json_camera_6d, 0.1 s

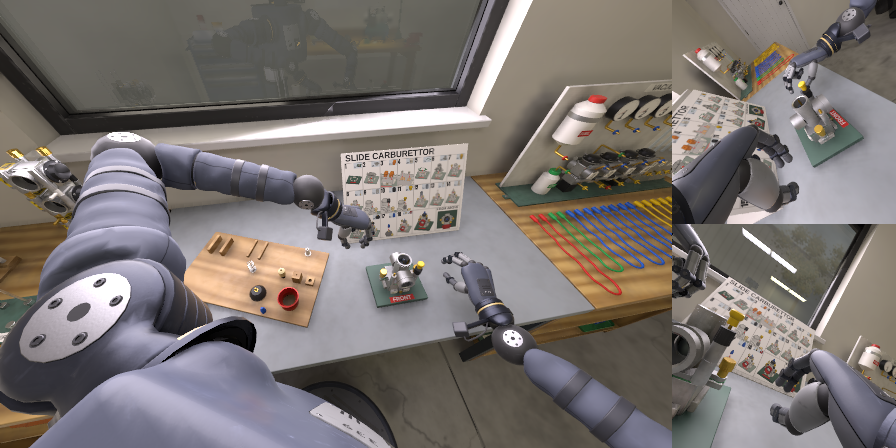R 317 127 637, -16 -5 99, 5 -100 -4, 23, tips 15 28 124, 24 66 125, 6 66 126, -10 40 66, -21 39 60. L 55 54 624, 5 67 74, -98 18 -9, 26, tips 15 -25 124, 24 -66 125, 6 -66 125, -10 -40 66, -21 -39 60. Base. Head 32 48. Camera 631, 0 -67 -74
{"right": {"position": [0.317, 0.127, 0.637], "rotation": [-0.986, -0.045, -0.163, 0.053, -0.998, -0.041], "gripper": 0.023, "thumb": [0.015, 0.028, 0.124], "index": [0.024, 0.066, 0.125], "middle": [0.006, 0.066, 0.126], "ring": [-0.010, 0.040, 0.066], "little": [-0.021, 0.039, 0.060]}, "left": {"position": [0.055, 0.054, 0.624], "rotation": [0.197, 0.721, -0.664, -0.979, 0.182, -0.093], "gripper": 0.026, "thumb": [0.015, -0.025, 0.124], "index": [0.024, -0.066, 0.125], "middle": [0.006, -0.066, 0.125], "ring": [-0.010, -0.040, 0.066], "little": [-0.021, -0.039, 0.060]}, "base": [0.000, 0.000, 0.000], "head": [0.566, 0.838]}

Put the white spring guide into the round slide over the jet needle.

{"right": {"position": [0.317, 0.127, 0.637], "rotation": [-0.985, -0.046, -0.163, 0.053, -0.998, -0.041], "gripper": 0.023, "thumb": [0.014, 0.028, 0.124], "index": [0.023, 0.066, 0.125], "middle": [0.005, 0.066, 0.126], "ring": [-0.010, 0.040, 0.066], "little": [-0.022, 0.039, 0.060]}, "left": {"position": [0.019, 0.057, 0.646], "rotation": [0.180, 0.725, -0.665, -0.983, 0.163, -0.088], "gripper": 0.011, "thumb": [0.015, -0.028, 0.123], "index": [0.024, -0.065, 0.124], "middle": [0.006, -0.064, 0.124], "ring": [-0.010, -0.041, 0.066], "little": [-0.021, -0.038, 0.060]}, "base": [0.000, 0.000, 0.000], "head": [0.565, 0.838]}
